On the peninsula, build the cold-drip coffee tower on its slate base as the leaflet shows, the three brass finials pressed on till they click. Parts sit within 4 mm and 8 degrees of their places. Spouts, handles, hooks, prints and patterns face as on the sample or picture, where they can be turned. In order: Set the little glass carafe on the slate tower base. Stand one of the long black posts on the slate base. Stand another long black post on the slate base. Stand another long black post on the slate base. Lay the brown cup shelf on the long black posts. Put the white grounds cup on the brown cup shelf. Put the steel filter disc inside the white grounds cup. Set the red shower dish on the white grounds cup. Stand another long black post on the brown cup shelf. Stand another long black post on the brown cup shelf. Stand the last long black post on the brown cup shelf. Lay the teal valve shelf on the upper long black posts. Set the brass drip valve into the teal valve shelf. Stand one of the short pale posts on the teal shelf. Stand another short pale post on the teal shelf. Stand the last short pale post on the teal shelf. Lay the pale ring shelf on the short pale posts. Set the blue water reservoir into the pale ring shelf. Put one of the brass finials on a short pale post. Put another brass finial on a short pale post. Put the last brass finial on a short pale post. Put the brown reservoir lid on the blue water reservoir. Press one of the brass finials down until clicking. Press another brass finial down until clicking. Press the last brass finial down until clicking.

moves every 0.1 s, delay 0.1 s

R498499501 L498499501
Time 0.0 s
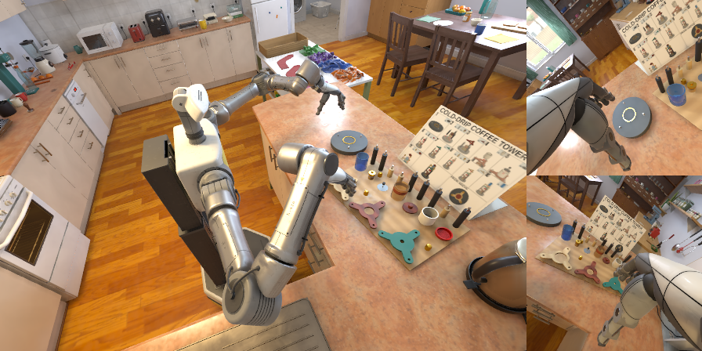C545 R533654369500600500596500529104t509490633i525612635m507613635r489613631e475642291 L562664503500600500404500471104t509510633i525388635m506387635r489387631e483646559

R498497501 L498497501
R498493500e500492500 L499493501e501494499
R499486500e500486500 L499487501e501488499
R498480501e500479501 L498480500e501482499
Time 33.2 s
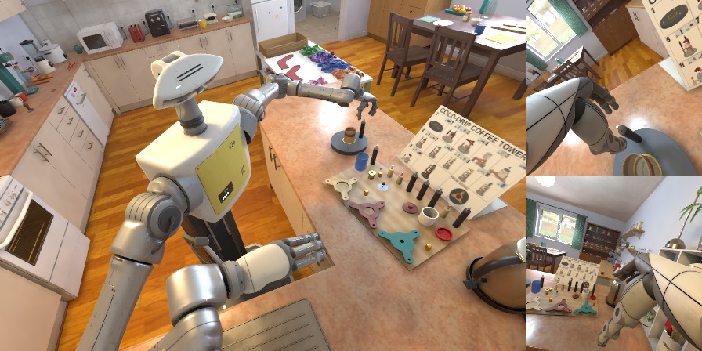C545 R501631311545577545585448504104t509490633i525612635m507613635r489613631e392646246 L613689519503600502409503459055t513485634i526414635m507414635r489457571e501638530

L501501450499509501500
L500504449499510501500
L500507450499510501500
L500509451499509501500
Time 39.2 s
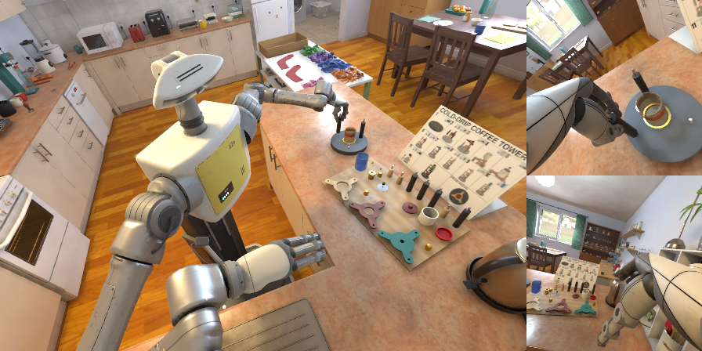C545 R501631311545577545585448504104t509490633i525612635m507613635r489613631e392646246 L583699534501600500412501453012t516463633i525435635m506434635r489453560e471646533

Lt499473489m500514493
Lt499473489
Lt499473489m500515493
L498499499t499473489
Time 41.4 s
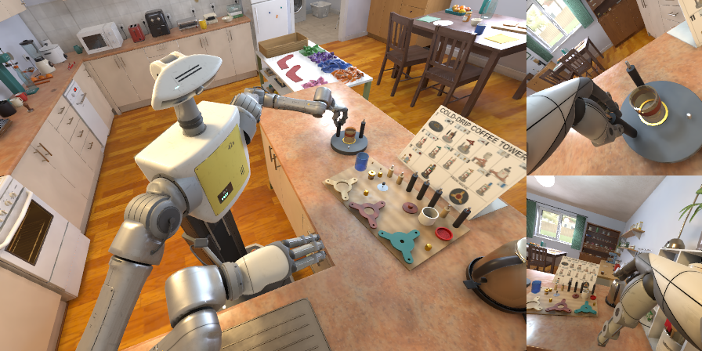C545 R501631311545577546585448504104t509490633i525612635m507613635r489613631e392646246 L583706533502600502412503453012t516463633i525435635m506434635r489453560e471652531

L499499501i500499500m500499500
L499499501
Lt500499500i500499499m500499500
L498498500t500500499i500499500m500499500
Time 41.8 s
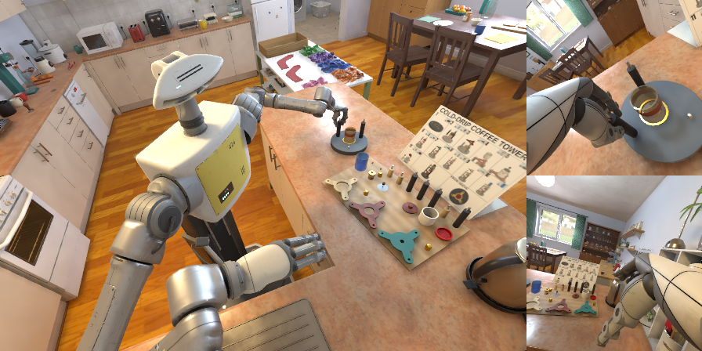C545 R501631311545577545585448504104t509490633i525612635m507613635r489613631e392646246 L583706533502600501412502453017t516466633i526434635m506433635r489453560e471651531

L498494500t499504500i500495500m500495500
L499488500t498510500i499490500m500490500r500502505
L499479500t498512501i499487500m500488500e501486505
L499469499t498512500i500488500m500489500r500501506e501479507
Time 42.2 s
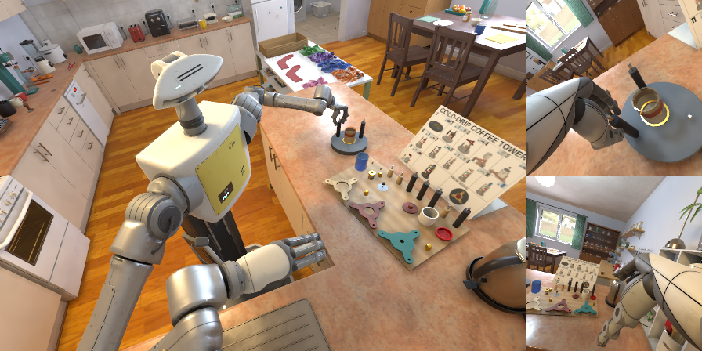C545 R501631311545577545585448504104t509490633i525612635m507613635r489613631e392646246 L583703533502600501412502453030t515472633i525426635m506425635r489454563e471650532

L500466496t498511500i501490500m500491500r500501506
L504469490t499507500r500501505
L509476480500501500500r500501504
L516483468500502500500
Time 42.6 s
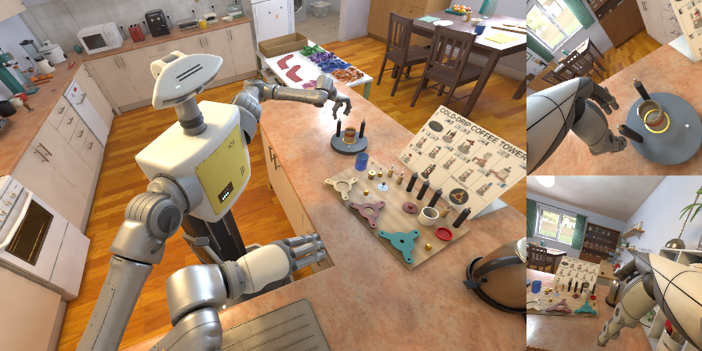C545 R501631311545577545585448504104t509490633i525612635m507613635r489613631e392646246 L585689529502600501412503453054t513484634i526414635m506414635r489456570e474642534

L521491459500504501500
L524495452500505500500
L525498449500505500500e539495495
L525500449500505500500e542494493
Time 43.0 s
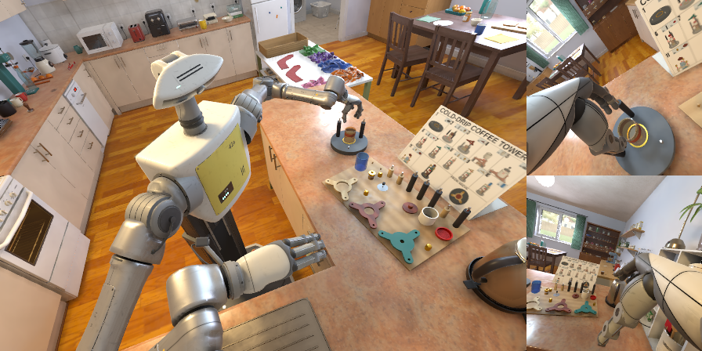C545 R501631311545577545585448504104t509490633i525612635m507613635r489613631e392646246 L594687512502600502409502458054t513484634i526414635m506414635r489456571e484641533

L525501450499505500500
L525502450499505500500
L525502449499506500500
L525502449499506500500
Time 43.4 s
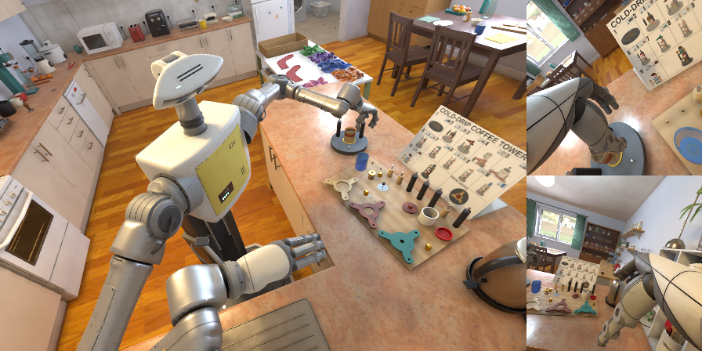C545 R501631311545577545585448504104t509490633i525612635m507613635r489613631e392646246 L605688491501600502407501465054t513484634i526414635m506414635r489456571e502640529

L525502449499505500500
L526502449499505500500
L526502449499506500500
L525502449499506499500
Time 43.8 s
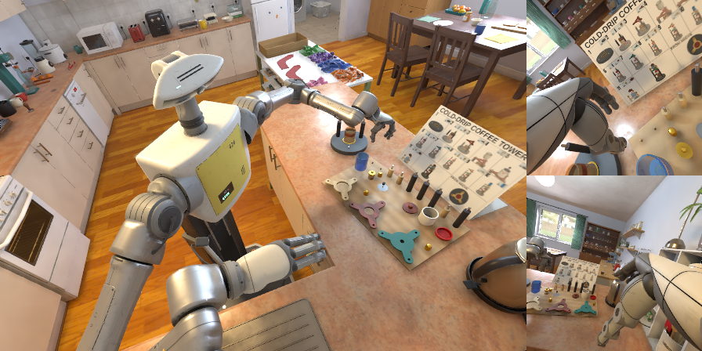C545 R501631311545577545585448504104t509490633i525612635m507613635r489613631e392645246 L616690469500600502404501472054t513484634i526414635m506414635r489456571e520643520

L525502448499505499500
L525502449499505500500
L525501449499505500500
L525502449499505499500
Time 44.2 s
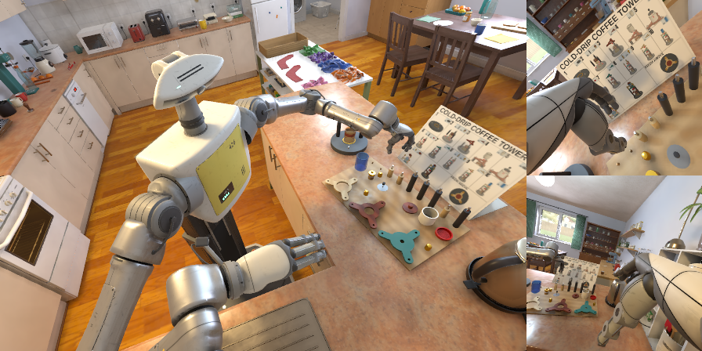C545 R501631311545577545585448504104t509490633i525612635m507613635r489613631e392645246 L628691447500600501402500479054t513484634i526414635m506414635r489456571e536651505

L525503450499505499500
L525504451500506500500
L522506454500505500500e525505458
L519507460499504499500
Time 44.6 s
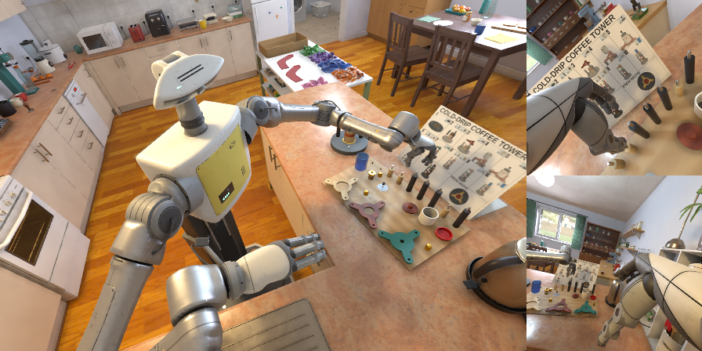C545 R501631311545577545585448504104t509490633i525612635m507613635r489613631e392645246 L639693426499600501401499487054t513484634i526414635m506414635r489456571e549656487

L515507470
L509506481
L504505490
L501502497
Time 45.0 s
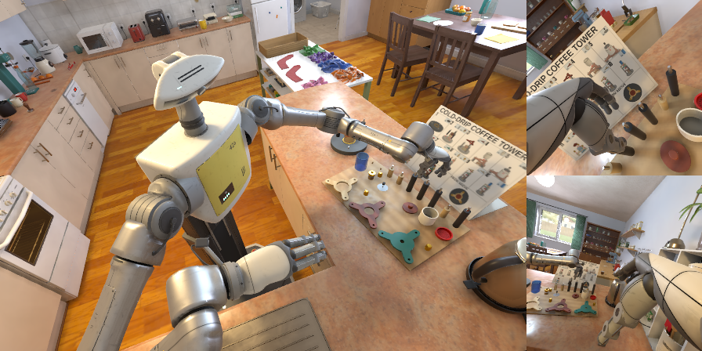C545 R501631311545577546585448504104t509490633i525612635m507613635r489613631e392646246 L645696414500600500401500490054t513484634i526414635m506414635r489456571e555658474

hold
hold
hold
L499508501t501496500i500503500m500503500
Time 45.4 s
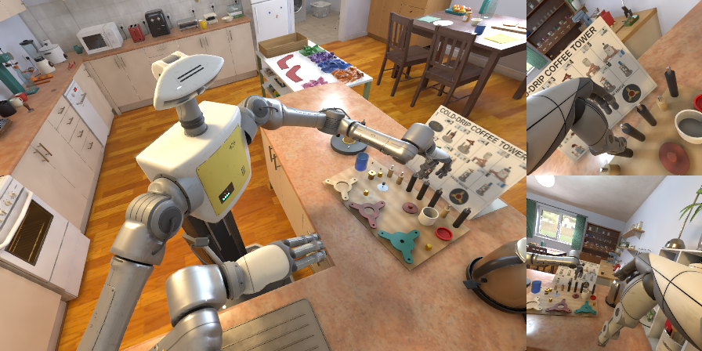C545 R501631311545577546585448504104t509490633i525612635m507613635r489613631e392646246 L645696413500600500401500490054t513484634i526414635m506414635r489456571e555658473

L499518501t501492500i500507500m500507500
L498523501t502490500i500510500m500510500
L498522501t502490500i500511500m500511500
L498520501t501491500i500511500m500511500
